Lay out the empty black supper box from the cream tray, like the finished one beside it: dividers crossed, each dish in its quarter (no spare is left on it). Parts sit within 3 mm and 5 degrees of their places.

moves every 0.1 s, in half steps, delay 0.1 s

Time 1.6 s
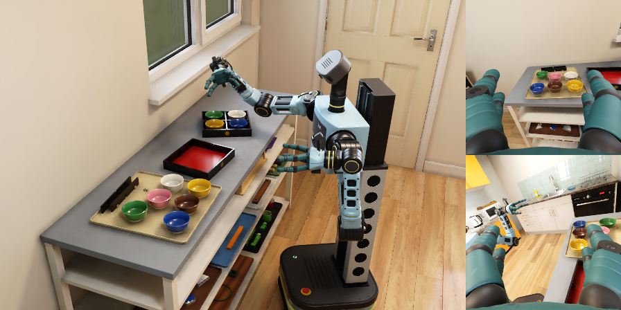C529 R489688737509507401406532494112t519434631i519566631m481566631r481434631e543735799 L542697598403507522523514596112t519566631i519434631m481434631r481566631e607768598

B548555516
B549556517
B549556517
B549556517
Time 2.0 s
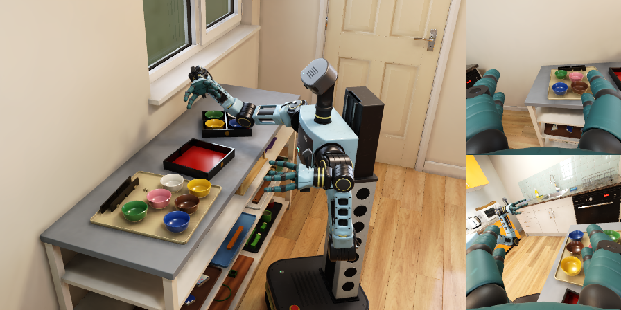C529 R469688705514507401406533489112t519434631i519566631m481566631r481434631e521735770 L529697569402507518518514597112t519566631i519434631m481434631r481566631e595768572

B549556516
B548556516
B547554516
B546553516
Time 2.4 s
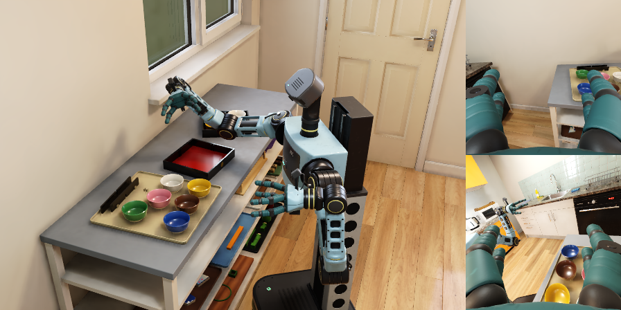C529 R451688671519507402407533485112t519434631i519566631m481566631r481434631e499735739 L518697539401507513514514598112t519566631i519434631m481434631r481566631e583768545

B545551515
B543549514
B541546514
B538544513
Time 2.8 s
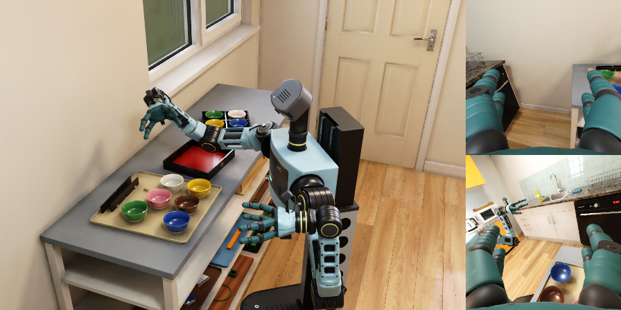C529 R436688640523507403407533481112t519434631i519566631m481566631r481434631e481735710 L508697511401507508509514599112t519566631i519434631m481434631r481566631e573768520

B536541512
B533537511
B530533510
B526529509
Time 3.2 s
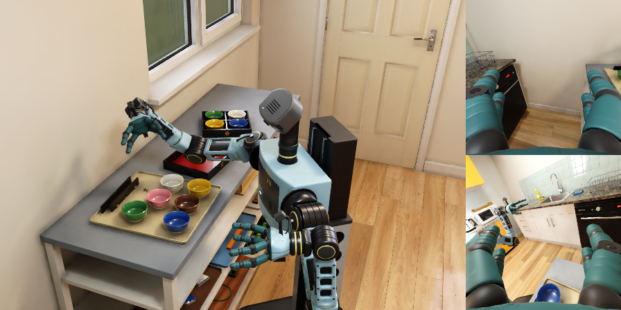C529 R425688615526507404408533477112t519434631i519566631m481566631r481434631e467735685 L502697488400507505506514599112t519566631i519434631m481434631r481566631e566768499

B522525507
B518521506
B515517505
B511512504
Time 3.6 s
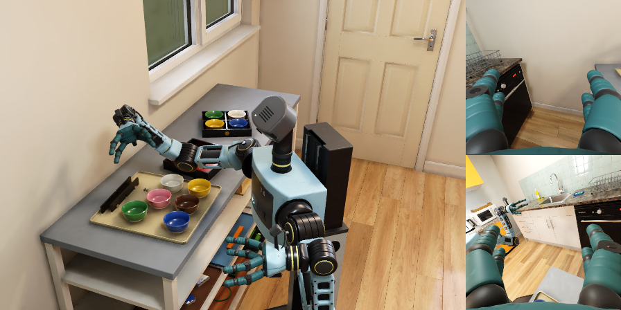C529 R419688600528507404409533475112t519434631i519566631m481566631r481434631e459735670 L499697475400507503504514599112t519566631i519434631m481434631r481566631e562768486

B507507502
hold
hold
hold
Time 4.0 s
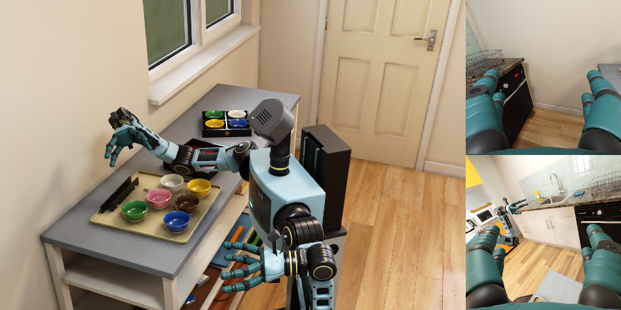C529 R417688596529507405409533475112t519434631i519566631m481566631r481434631e456735665 L498697471400507502503514599112t519566631i519434631m481434631r481566631e561768481

hold
hold
R497506505503500502500t500506500i500494500m500494500r500506500
R494514515507502504500t500512500i500488500m500488500r500512500
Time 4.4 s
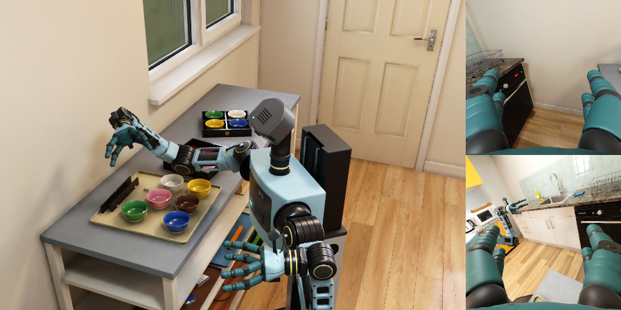C529 R417688597529507404409533475112t519434631i519566631m481566631r481434631e456735665 L498697472400507502503514599112t519566631i519434631m481434631r481566631e561768481

R489522524515504506500t500512500
R483530530522506510500t500511500i500489500m500489500r500511500
R476538537530508512500t500511500i500489500m500489500r500511500
R471548543535510515500t500511500i500489500m500489500r500511500
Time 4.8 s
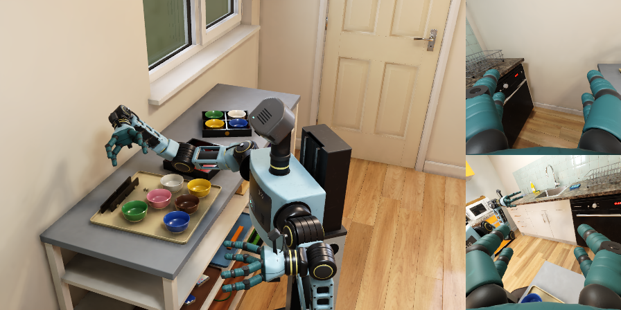C529 R415692600526516405407531480087t519449631i519552632m481552632r481448632e456734666 L498697472400507502503514599112t519566631i519434631m481434631r481566631e561768481

R468552548539510516500t500511500i500490500m500490500r500510500
R466558552544512516500t500511500i500490500m500490500r500510500
R465558554547512515500t500511500i500489500m500489500r500511500
R465560554548512513500t500512500i500489500m500489500r500511500
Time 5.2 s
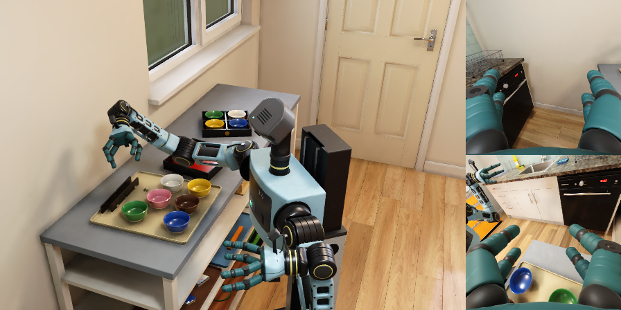C529 R409702608518539410404526492061t519463632i519540632m481540632r481460632e457729670 L498697472400507502503514599112t519566631i519434631m481434631r481566631e561768481

R465560554549512512500t500512499i500489499m500489499r500511499e503462518
R463560553549512512500t500513499i500488499m500488499r500512499e505460519
R463558553550512510500t500513500i500487500m500487500r500513500e506458517
R465560554548512509500t500510500i500488500m500488500r500512500e503468511
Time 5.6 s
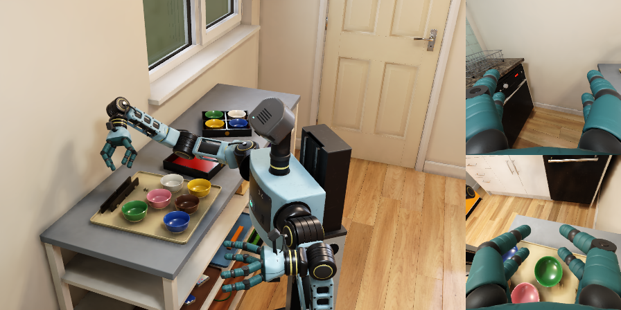C529 R402713617509563423402520505033t519478631i519527631m481527631r481473631e458723673 L498697472400507502503514599112t519566631i519434631m481434631r481566631e561768481

R463560553549512507500t500505500i500489500m500489500r500511500e502474504
R463562553549512507500t500503499i500496499m500496499r500504499
R464560551550512505500t500507498i500491497m500491497r500509497e496476495
R464560551549512503500t500502499i500497499m500497499r500503499e495476493 Le500500504
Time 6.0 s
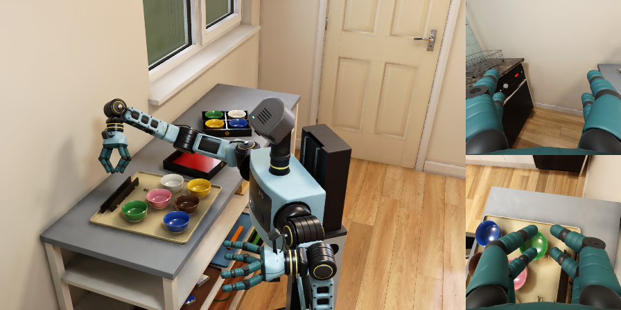C529 R396724626502582443402513516014t519486631i519516631m481517631r481484631e458719674 L498697472400507502503514599112t519566631i519434631m481434631r481566631e561768481

R465562549549512503500t500505498i500490497m500490497r500510497
R463564548548512500500t500497502i500501502m500501502r500499502
R464566546548512500500t500501500i500498500m500498500r500502500
R466566543549512498500t500496502i500504502m500504502r500496502
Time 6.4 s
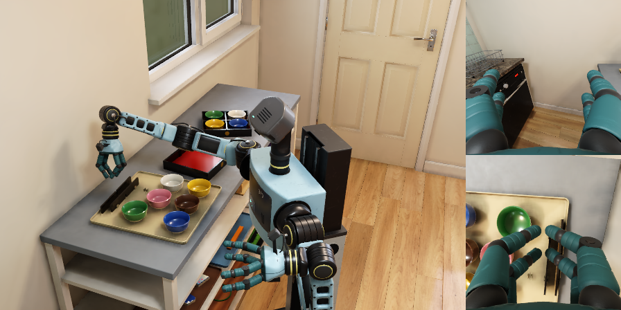C529 R389735635499595468403507525006t519489630i519511630m481511630r481489630e457715672 L498697472400507502503514599112t519566631i519434631m481434631r481566631e561768482

R473564535545510498500
R480560528540510498500
R487548518531508499500t500499500
R494536510522506499500
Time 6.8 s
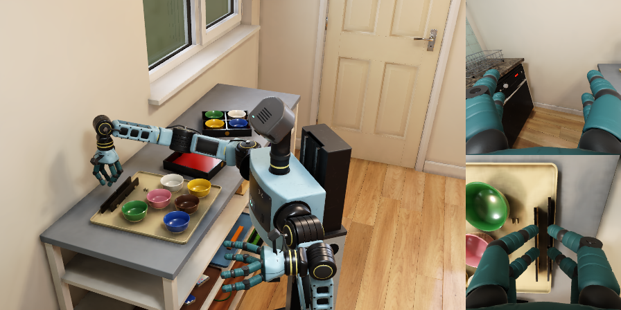C529 R385746642500600493405502532011t519486631i519513631m481513631r481487631e454715668 L498697472400507502503514599112t519566631i519434631m481434631r481566631e561768482

R498520503
hold
hold
hold
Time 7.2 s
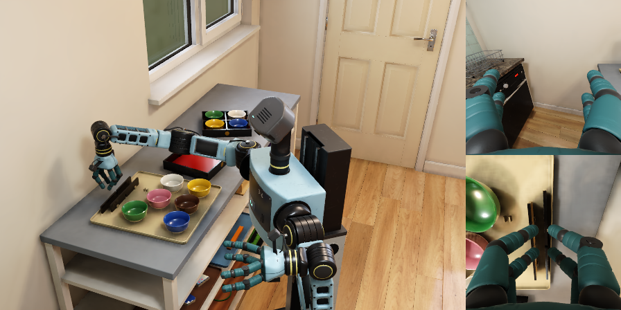C529 R384749643500600500406500534011t519486631i519514631m481514631r481486631e454716666 L498697472400507502503514599112t519566631i519434631m481434631r481566631e561768482

hold
hold
hold
R504500500
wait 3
R496504507500496500500
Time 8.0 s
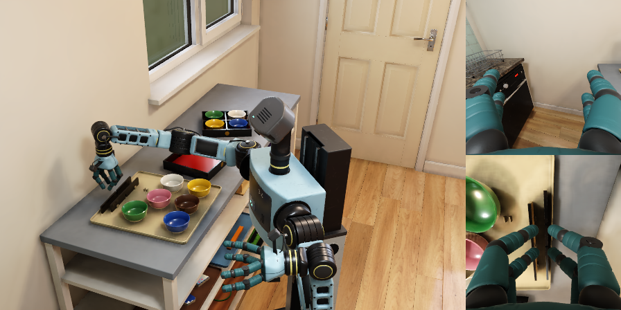C529 R384749643500600500406500534011t519486631i519514631m481514631r481486631e454716666 L498697472400507502503514599112t519566631i519434631m481434631r481566631e561768482

R491512511500494500500
R491522511500494500500
R496534507
R501544503
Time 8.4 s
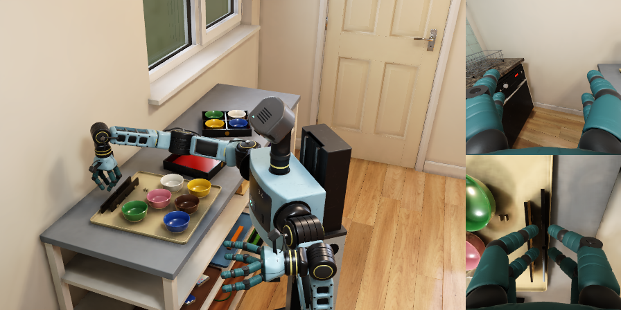C529 R383752644500600500405500531011t519486631i519514631m481514631r481486631e453716665 L498697472400507502503514599112t519566631i519434631m481434631r481566631e561768482

R502552501
R503552502
R502546501
R502534501
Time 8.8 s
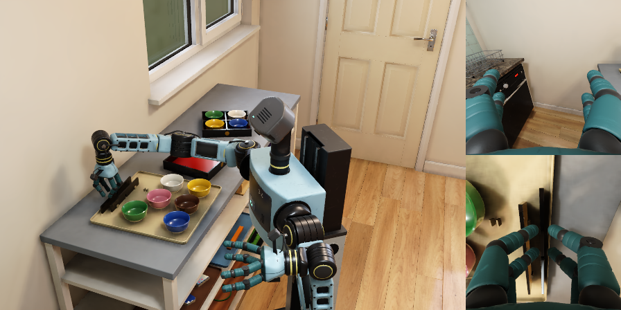C529 R383760644500600500405500531011t519486631i519514631m481514631r481486631e454720667 L498697472400507502503514599112t519566631i519434631m481434631r481566631e561768482

R503524499t500505500i500495500m500495500r500505500
R504514500
R505508499t500505500i500495500m500495500r500505500
Rt500505500i500495500m500495500r500505500
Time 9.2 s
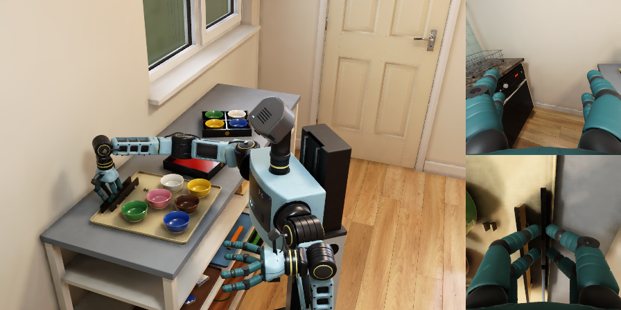C529 R383764644500600500405500531004t519490631i519510631m481510631r481490631e455722667 L498697472400507502503514599112t519566631i519434631m481434631r481566631e561768482

Rt500502499i500496498m500496498r500504498
Rt500507497i500489495m500489495r500511495
Rt500511494i500482490m500482490r500517491
Rt500512494i500481490m500481490r500518490
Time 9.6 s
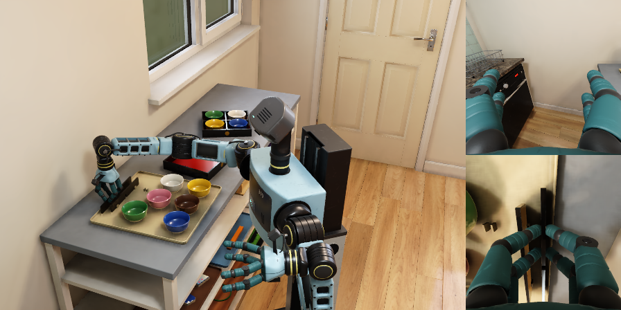C529 R383765644500600500405500531001t519492631i519509631m481509631r481491631e455722668 L498697472400507502503514599112t519566631i519434631m481434631r481566631e561768482

hold
Rm500482491
Rr500517491
R502492501
R502482501
R502464501
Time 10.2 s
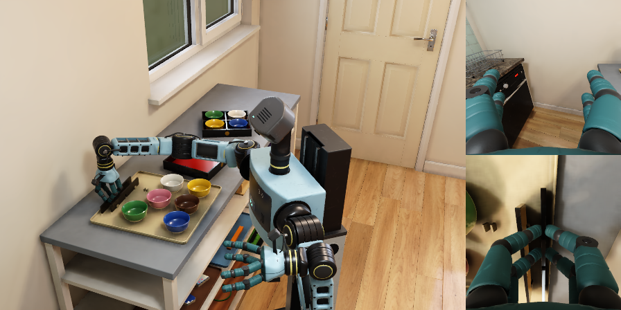C529 R383765644500600500405500531000t519492630i519509631m481508631r481492630e455722668 L498697472400507502503514599112t519566631i519434631m481434631r481566631e561768482

R502444501
R509430505
R520426514
R538434531503502499500
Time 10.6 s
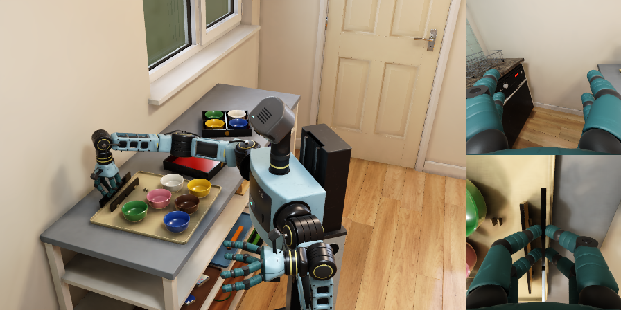C529 R383757644500600500405500531000t519492630i519509631m481508631r481492630e454719667 L498697472400507502503514599112t519566631i519434631m481434631r481566631e561768482

R556444551503504499500
R576460569503504499500
R591476582501506498500e568496599
R601488590502506497500
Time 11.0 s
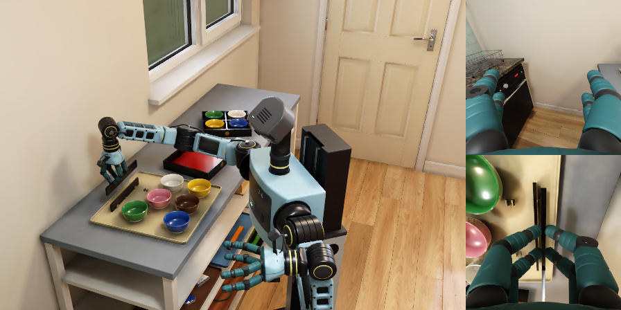C529 R391747651500600501405499532000t519492630i519509631m481508631r481492630e459717676 L498697472400507502503514599112t519566631i519434631m481434631r481566631e561768482

R606496593502508497500
R608500594502508497500
R608502594502508497500
R606502593502506497500
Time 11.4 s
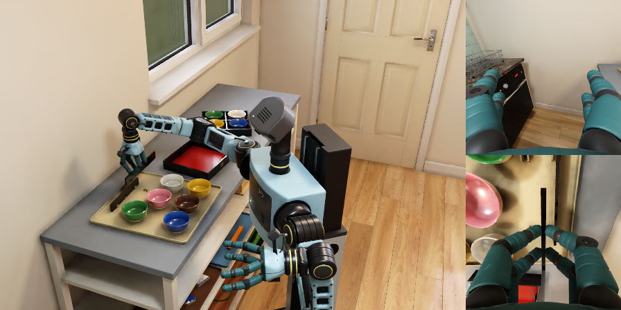C529 R407746666500600502407499536000t519492630i519509631m481508631r481492630e474716693 L498697472400507502503514599112t519566631i519434631m481434631r481566631e561768482

R606500593502506497500e614486558
R606500593502506497500e617484549
R606500593502508497500e621486539
R608500594502508497500
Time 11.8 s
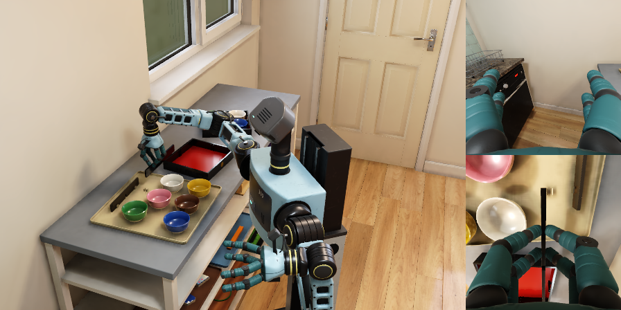C529 R424746682501600503408499539000t519492630i519509631m481508631r481492630e493714703 L498697472400507502503514599112t519566631i519434631m481434631r481566631e561768482

R608500594502508497500
R606502593501506498500
R604502592501506498500e624462497
R598504586503506499500e613460488
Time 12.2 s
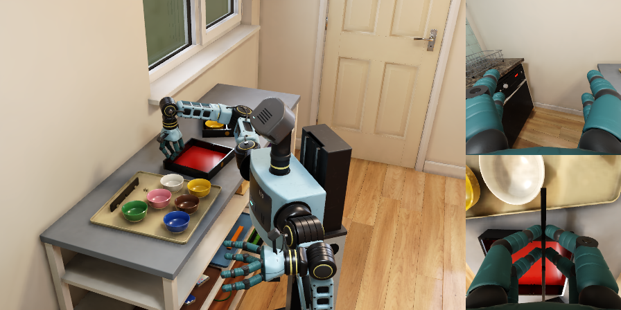C529 R442747697502600504410500543000t519492630i519509631m481508631r481492630e514711707 L498697472400507502503514599112t519566631i519434631m481434631r481566631e561768481

R588506576504506498500
R569508560
R550514542502504497500
R529514526
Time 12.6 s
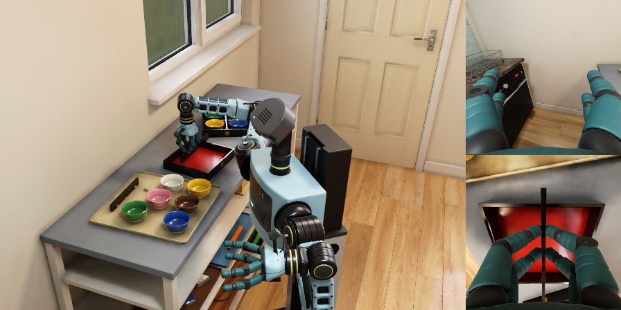C529 R457748710502600505411500546000t519492630i519509631m481508631r481492630e531705705 L498697472400507502503514599112t519566631i519434631m481434631r481566631e561768481

hold
hold
hold
hold
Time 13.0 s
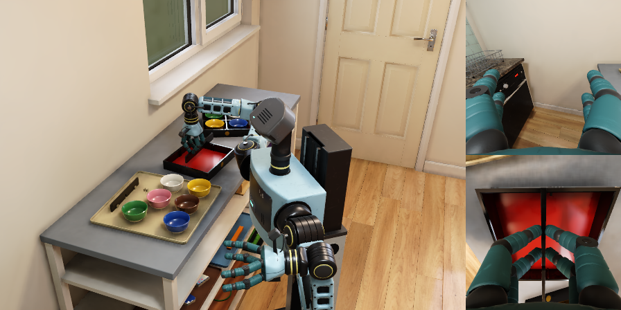C529 R461750714503600505412500547000t519492630i519509631m481508631r481492630e534705704 L498697472400507502503514599112t519566631i519434631m481434631r481566631e561768481

hold
hold
hold
R499498497
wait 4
R501504514
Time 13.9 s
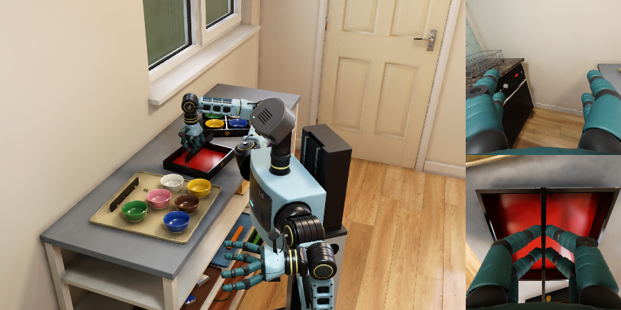C529 R460750713503600505412500547000t519492630i519509631m481508631r481492630e534705704 L498697472400507502503514599112t519566631i519434631m481434631r481566631e561768481

R500510525500498500500
R500518525
R501522514
R501524505
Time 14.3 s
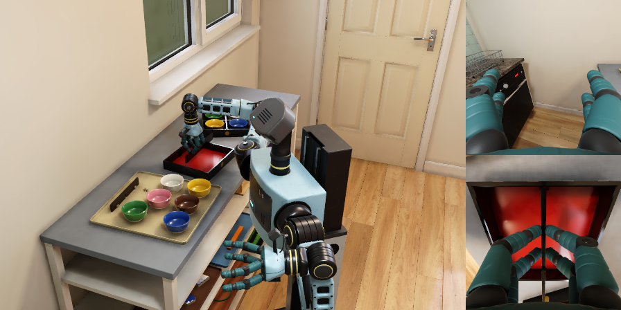C529 R460752717503600505411501546000t519492630i519509631m481508631r481492630e534705704 L498697472400507502503514599112t519566631i519434631m481434631r481566631e561768481

R502524501
R499518497
R500512496
R499508495499500502500
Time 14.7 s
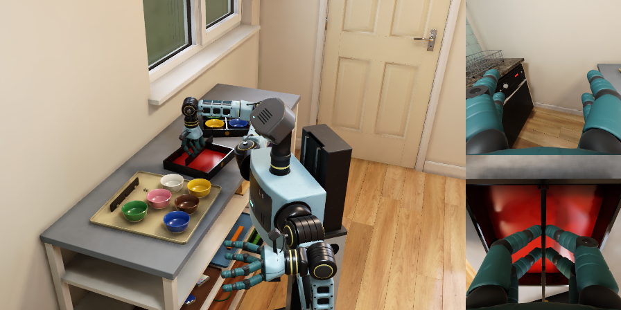C529 R460756717503600505411501546000t519492630i519509631m481508631r481492630e534705704 L498697472400507502503514599112t519566631i519434631m481434631r481566631e561768481

R499504495
R499504497496500502500
R501504498495500504500
R503504499495502504500
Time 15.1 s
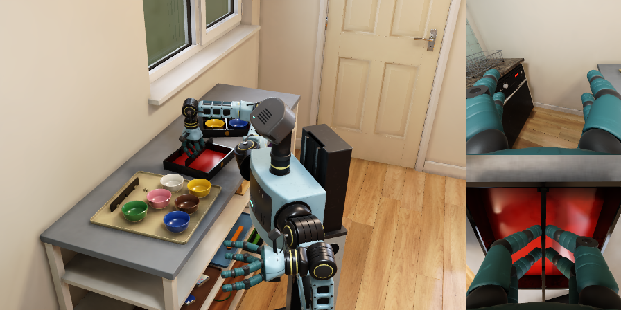C529 R460757716502600504411500546000t519492630i519509631m481508631r481492630e534705704 L498697472400507502503514599112t519566631i519434631m481434631r481566631e561768481

R504504498496504502500
R501502498497500501500
R498502499497496501500
R496502500
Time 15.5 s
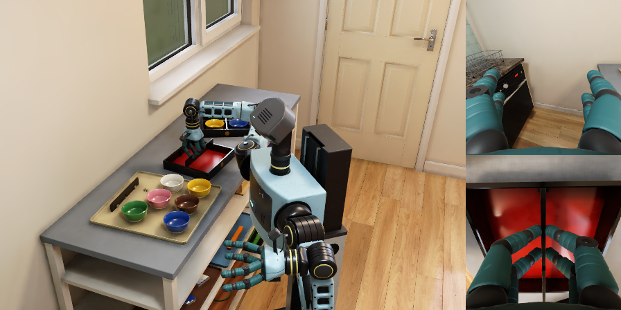C529 R460757716501600502412500547000t519492630i519509631m481508631r481492630e535706704 L498697472400507502503514599112t519566631i519434631m481434631r481566631e561768481

R496504500500494500500
R498504499500496500500
R500506500500498500500
R501508498499502502500e504508500
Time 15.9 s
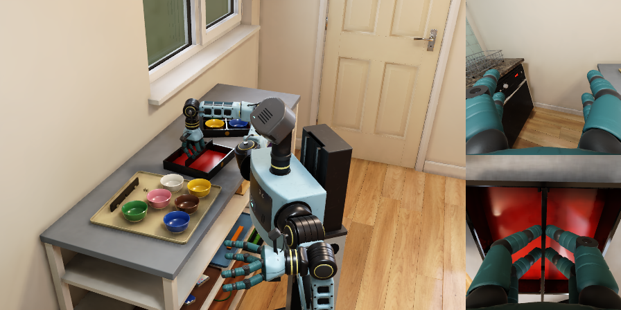C529 R460758717501600501410500545000t519492630i519509631m481508630r481491630e535706704 L498697472400507502503514599112t519566631i519434631m481434631r481566631e561768481

R503510499499504502500e504510500
hold
hold
hold
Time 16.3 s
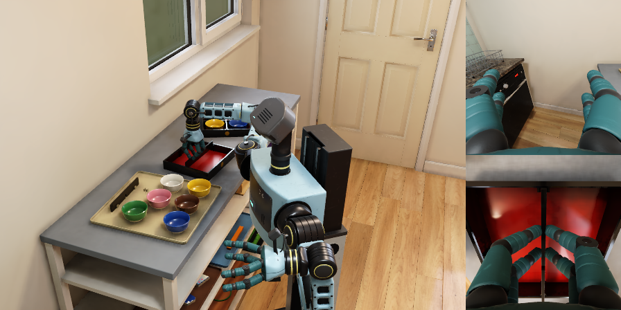C529 R460760717500600500411500546000t519492630i519509631m481508630r481492630e535707704 L498697472400507502503514599112t519566631i519434631m481434631r481566631e561768481

hold
R500508500
R500516500
R500522500
R500524500
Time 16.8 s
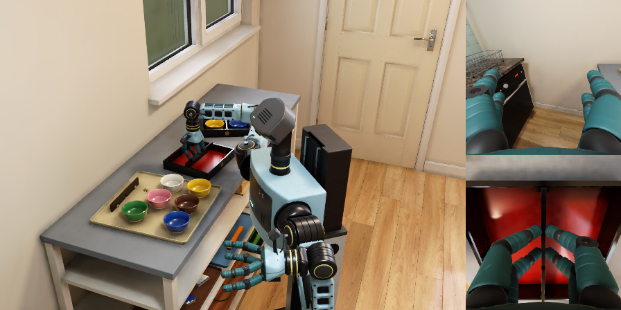C529 R460761717500600500411500546000t519492630i519509631m481508631r481492630e535707704 L498697472400507502503514599112t519566631i519434631m481434631r481566631e561768481

R501520498
R501514498t500508496i500486493m500486493r500513494
R501508498t500503499i500495498m500495498r500505498
Rt500499500i500501500m500501500r500499500
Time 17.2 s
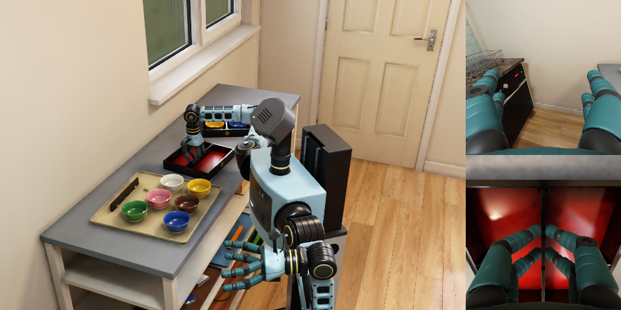C529 R460765717500600500411500546001t519492630i519509631m481508631r481491630e535708704 L498697472400507502503514599112t519566631i519434631m481434631r481566631e561768481

Rt500497500i500503500m500503500r500497500
R502502501t500496500i500504500m500504500r500496500
hold
Rt500498500
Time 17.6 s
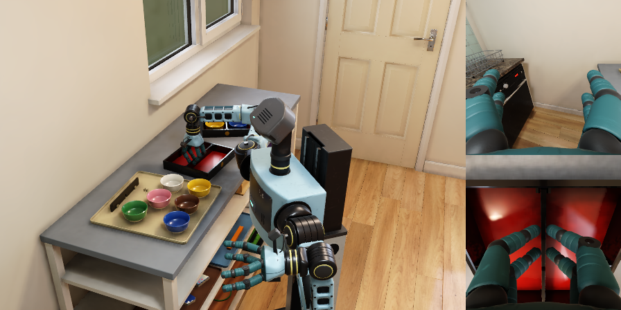C529 R460765717500600500411500546008t519488631i519512631m481512631r481488631e536708704 L498697472400507502503514599112t519566631i519434631m481434631r481566631e561768481

Rt500498500m500502500
Ri500501500r500499500
hold
Rr500499500
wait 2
R501488498
R501472498i500499500m500499500r500501500
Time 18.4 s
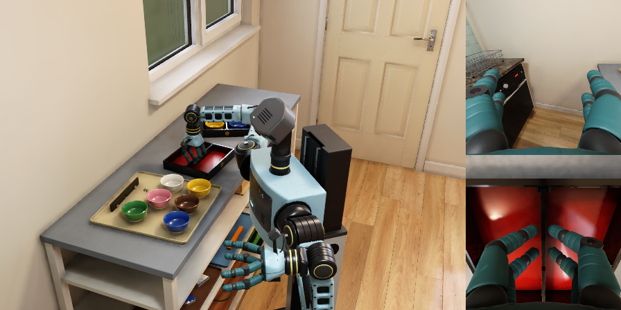C529 R460765717500600500411500546012t519486631i519514631m481514631r481486631e536708704 L498697472400507502503514599112t519566631i519434631m481434631r481566631e561768481

R499452497t500503499i500494498m500494498r500506498
R498436496t500499500i500499500m500499500r500501500
R486432485498500499500t500500501i500501501m500501501r500499501
R471434470t500499501i500503501m500503501r500497501e470502508
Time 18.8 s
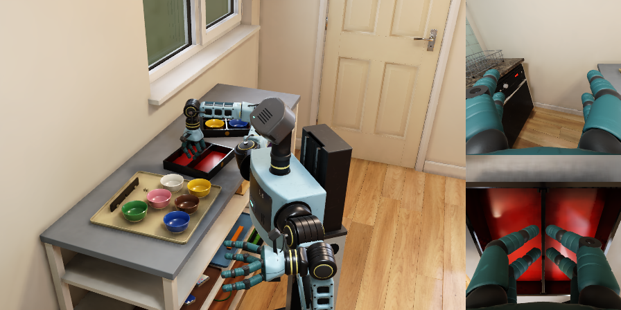C529 R460757716500600501411500546009t519487630i519511630m481512630r481488630e535707704 L498697472400507502503514599112t519566631i519434631m481434631r481566631e561768481

R450446446497498501500
R431460428496496502500
R414476412496494502500
R407486401495494501500
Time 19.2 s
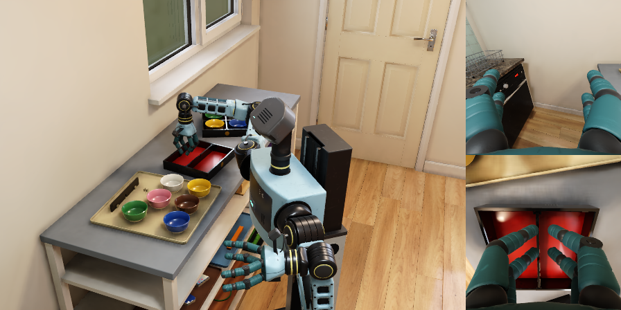C529 R451748708499600499411500545012t519486631i519514631m481514631r481486631e528707706 L498697472400507502503514599112t519566631i519434631m481434631r481566631e561768482

R403494396494494503500
R403496396494494503500
R403498396494494503500
R403498396494494503500
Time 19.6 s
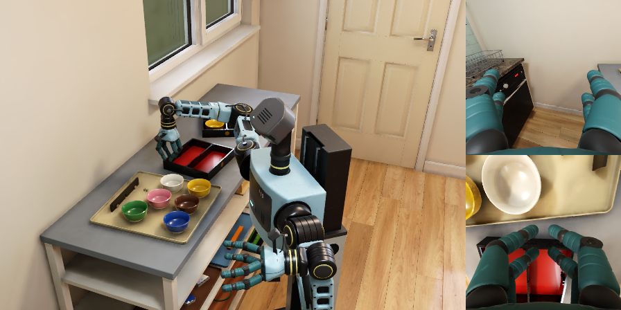C529 R435747691499600496409501542012t519486631i519514631m481514631r481486631e511709707 L498697472400507502503514599112t519566631i519434631m481434631r481566631e561768482

R403500396493494505500
R403500396493494505500
R403498396494494506500
R403498396495494504500
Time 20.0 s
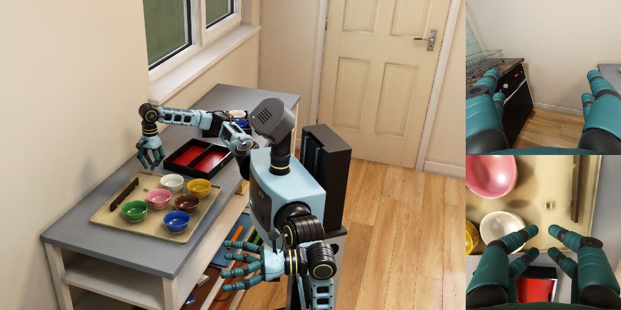C529 R418747674498600492408501538012t519486631i519514631m481514631r481486631e491714702 L498697472400507502503514599112t519566631i519434631m481434631r481566631e561768482

R403498396495494504500e389520428
R405500400495494504500e401514420
R414502409495494504500
R426506421
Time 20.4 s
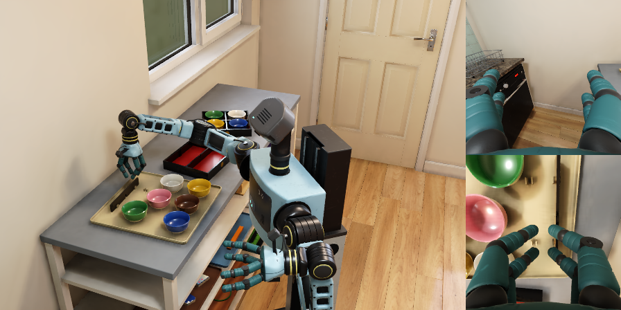C529 R402747657497599489406501535012t519486631i519514631m481514631r481486631e472719691 L498697472400507502503514599112t519566631i519434631m481434631r481566631e561768481

R446510441497496505500
R464514463
R480512482
hold
